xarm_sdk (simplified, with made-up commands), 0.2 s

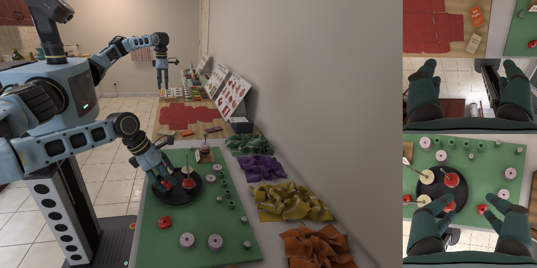R 423 -308 1028, 46 7 -89, 13 -99 -1, 54, tips 19 -35 131, 19 35 131, -19 35 131, -19 -35 131. L 401 304 1170, 0 0 -100, 0 -100 0, 112, tips 19 66 131, 19 -66 131, -19 -66 131, -19 66 131. Base. Camera 455 -787 1444, 13 87 -48, 99 -14 2
right.set_servo_cartesian([422.8, -307.8, 1027.8, -179.3, -27.7, 7.2])
right.set_gripper_position(413)
right.move_thumb(18.6, -35.2, 131.2)
right.move_index(18.6, 35.3, 131.1)
right.move_middle(-18.6, 35.4, 131.3)
right.move_ring(-18.6, -34.8, 130.8)
left.set_servo_cartesian([401.1, 303.6, 1170.1, 179.9, 0.1, 0.0])
left.set_gripper_position(850)
left.move_thumb(18.6, 66.1, 131.0)
left.move_index(18.6, -66.1, 131.0)
left.move_middle(-18.6, -66.1, 131.0)
left.move_ring(-18.6, 66.1, 131.0)
base.move(0.0, 0.0, 0.0)

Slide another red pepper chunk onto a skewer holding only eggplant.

right.set_servo_cartesian([420.3, -346.7, 975.4, -180.0, -29.5, 12.0])
right.set_gripper_position(417)
right.move_thumb(18.6, -35.8, 131.1)
right.move_index(18.6, 34.9, 131.0)
right.move_middle(-18.6, 35.6, 131.4)
right.move_ring(-18.6, -34.9, 130.5)
left.set_servo_cartesian([401.4, 303.8, 1169.9, 179.9, 0.1, 0.0])
base.move(-0.1, -0.2, 0.0)
